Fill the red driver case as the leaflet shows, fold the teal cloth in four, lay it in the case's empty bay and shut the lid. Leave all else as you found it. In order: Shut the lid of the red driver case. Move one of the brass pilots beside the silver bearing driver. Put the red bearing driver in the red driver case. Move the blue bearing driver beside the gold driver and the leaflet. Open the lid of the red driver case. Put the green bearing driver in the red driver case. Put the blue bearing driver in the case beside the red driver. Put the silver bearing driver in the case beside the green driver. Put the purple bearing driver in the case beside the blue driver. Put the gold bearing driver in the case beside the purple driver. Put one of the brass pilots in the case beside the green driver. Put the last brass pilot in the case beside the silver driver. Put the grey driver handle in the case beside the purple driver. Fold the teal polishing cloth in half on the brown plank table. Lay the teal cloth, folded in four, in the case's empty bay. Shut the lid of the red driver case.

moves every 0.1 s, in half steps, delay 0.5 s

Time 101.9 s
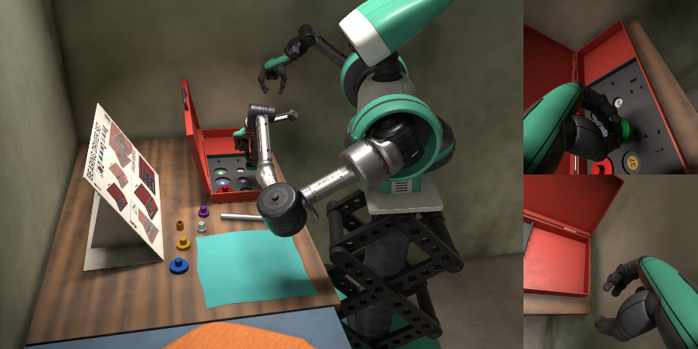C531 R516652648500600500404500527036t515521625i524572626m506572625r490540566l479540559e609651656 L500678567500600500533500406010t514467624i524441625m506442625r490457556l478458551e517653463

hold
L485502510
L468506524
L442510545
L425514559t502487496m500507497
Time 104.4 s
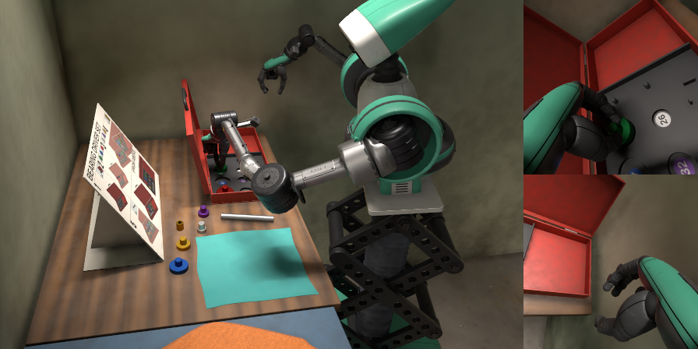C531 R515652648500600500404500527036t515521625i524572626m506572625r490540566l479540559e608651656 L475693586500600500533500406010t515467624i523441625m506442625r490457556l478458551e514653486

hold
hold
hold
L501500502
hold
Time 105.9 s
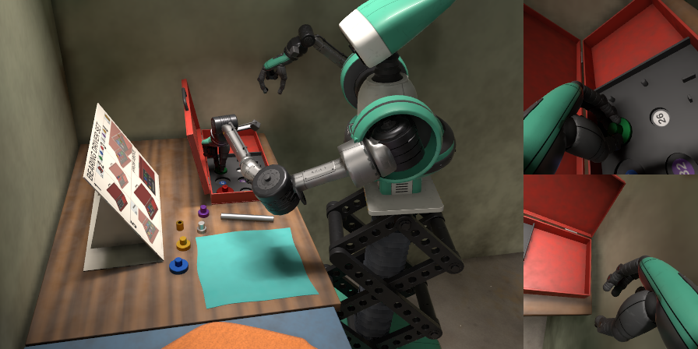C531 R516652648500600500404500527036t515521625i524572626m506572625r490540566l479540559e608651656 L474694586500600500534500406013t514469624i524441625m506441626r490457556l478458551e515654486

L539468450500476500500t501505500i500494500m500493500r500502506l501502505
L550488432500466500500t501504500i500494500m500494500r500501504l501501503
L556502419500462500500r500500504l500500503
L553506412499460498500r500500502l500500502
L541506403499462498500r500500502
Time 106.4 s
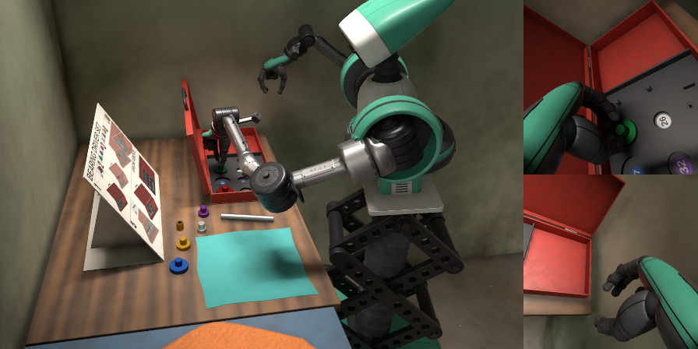C531 R515652648500600500404500527036t515521625i524572626m506572625r490540566l479540559e608651656 L476685584500600500537500407026t514474624i524434625m506434626r490458559l478459553e513651482

L525506400499462498500t500501500r500500502l500500501
L509504411499462498500r500500502l501500501
L496504425499460498500r500501501
L481504426497460499500r500501501
L470504419497460499500l500501501e522488452
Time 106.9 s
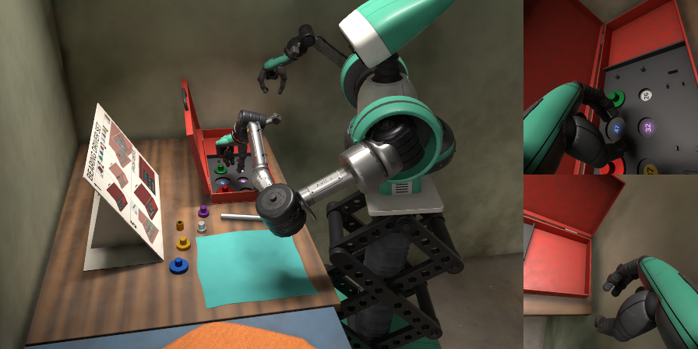C531 R516652648500600500404500527036t515521625i524572626m506572625r490540566l479540559e608651656 L489684564500600501564501423035t515478624i524428625m507428626r490459564l478460558e518656462

L460502410497460499500
L458502407500462500500
L458504407500462500500
L458504407498460501500
L459502408497460499500
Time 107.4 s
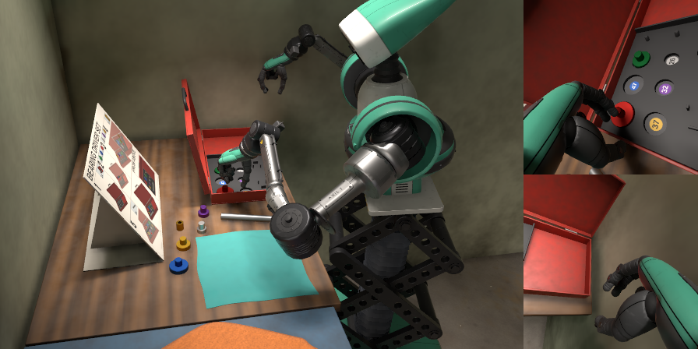C531 R516652648500600500404500527036t515521625i524572626m506572625r490540566l479540559e608651656 L488685546500600501584501446036t515478624i524428625m507428626r490460566l479460559e524657451

L461504407499460498500
L458502407500460500500e521478464
L458502407498460501500
L458502407498460501500
L459502408500462500500
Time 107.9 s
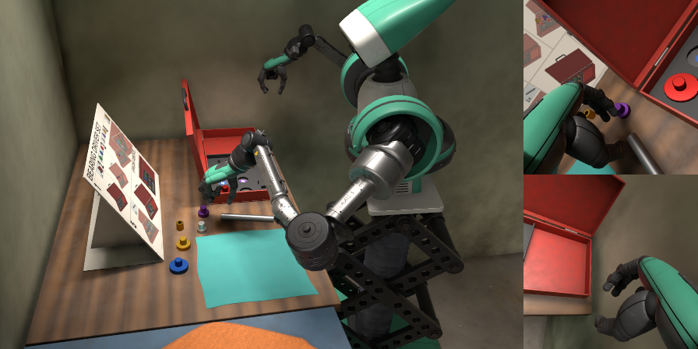C531 R516652648500600500404500527036t515521625i524572626m506572625r490540566l479540559e609651656 L476686520500600501598500480036t515479624i524428625m507428626r490460566l479461560e533653436

L458502407500462500500
L461502407500460500500
L462502409498460501500
L462502414498462501500
L469502430498470501500
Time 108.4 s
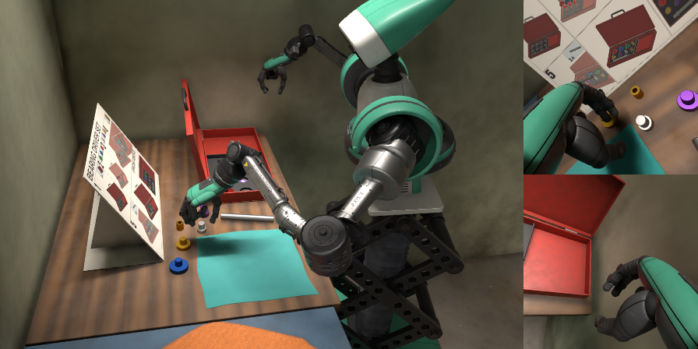C531 R516652648500600500404500527036t515521625i524572626m506572625r490540566l479540559e608651656 L466687497500600501599500515036t515479624i524428625m507428626r490460566l479461560e538648428

L478500451500480500500e500490496
L490500473500490500500
hold
hold
hold
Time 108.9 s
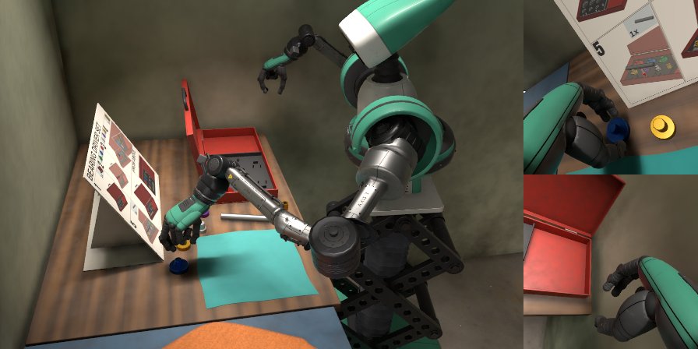C531 R516652648500600500404500527036t515521625i524572626m506572625r490540566l479540559e608651656 L457688475500600501589500545036t515479624i524428625m507428626r490460566l479461560e541647426

hold
L501516502
L502532504t500498500i500503500m500503500
L503542505t500492500i500508500m500509500
L503538505t500489500i500512500m500513500
L502524504t500489500i500512500m500512500
L501510502t500492500i500506500m500506499
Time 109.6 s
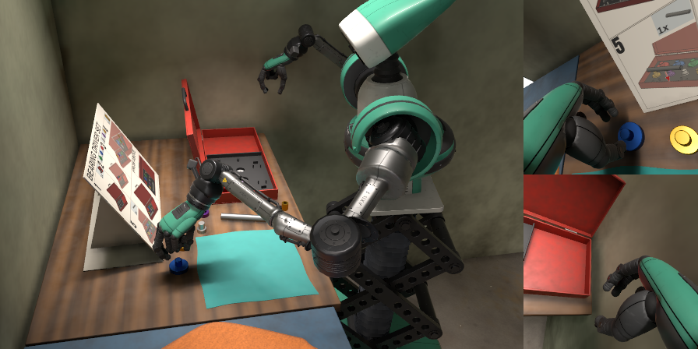C531 R516652648500600500404500527036t515521625i524572626m506572625r490540566l479540559e608651656 L456688472500600501587500549036t515479624i524428625m507428626r490460566l479461560e541646425

Lt500501500i500501500m500502499
Lt501494497i499502498m499504497r500500499l500499499
Lt501486495i499506497m499508496r500500497l501500497
Lt502482493i499508497m499509496l501500497
Lt501486495i499506498m500507497r500500497l501499497
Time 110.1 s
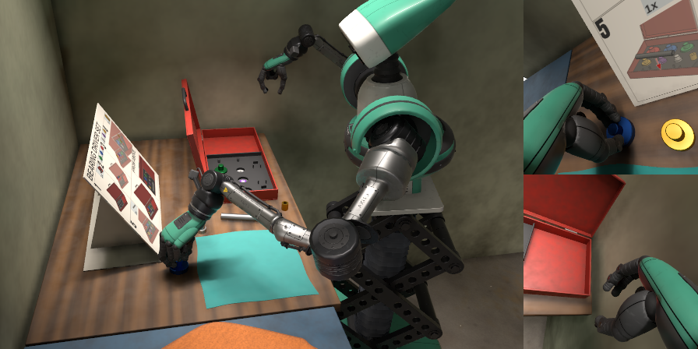C531 R516652648500600500404500527036t515521625i524572626m506572625r490540566l479540559e608651656 L456696473500600501587500549013t515468625i524441626m507440626r490460566l479461560e541648426

Lt500489497i499505499m500507498r500500497l501499497
Lt500490497r500500497
L500488500r500500497l500500498
L500470500r500500497l500500498
L503446505
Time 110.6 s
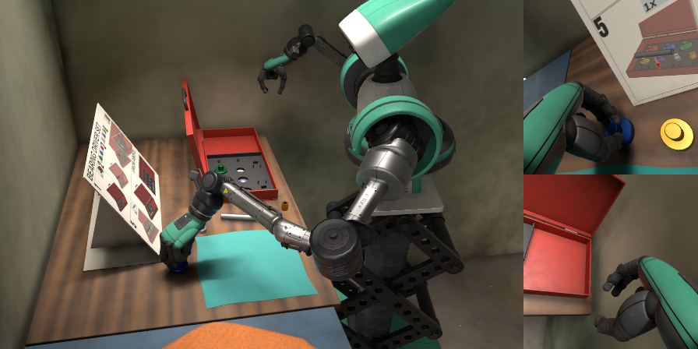C531 R516652648500600500404500527036t515521625i524572626m506572625r490540566l479540559e608651656 L456696473500600501587500549009t516466623i524443624m506441625r490460563l479461557e541648426

L507424512r500499498l500499498
L514428531500506500500t500487496i499505498m500508496
L524454553499520498500t500485495i499506498
L535482577499532498500t500483494i498507497m500509495r499499499l500499499e490498507
L543494593500536500500e488504511
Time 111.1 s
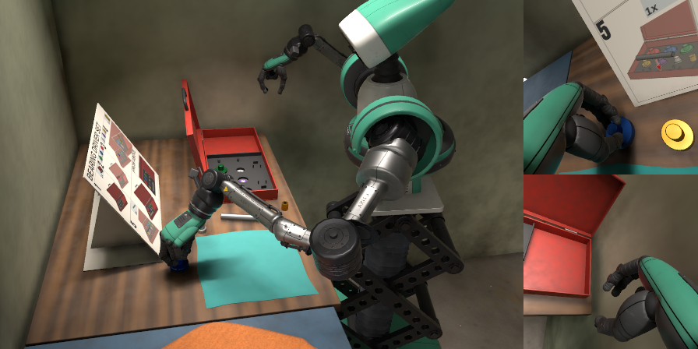C531 R515652648500600500404500527036t515521625i524572626m506572625r490540566l479540559e608651656 L456693473500600501587500549010t516467624i524443625m506441626r490460559l479460553e541647426

L548496601500538500500r500499499
L551500607500538500500m499509496r500498499
L549496608500538500500
L551498607502538499500
L550498605502540499500
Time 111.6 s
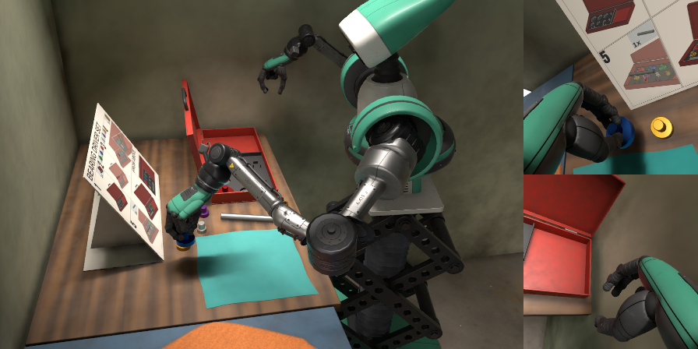C531 R515652648500600500404500527036t515521625i524572626m506572625r490540566l479540559e608650656 L462681485500600500593500536010t515467624i523443625m506441625r490459557l478458551e538646427

L550498605500540500500e469514544
L547498604500538500500e467512548
L543498600500538500500
L534500596502538499500
L522500595502538499500
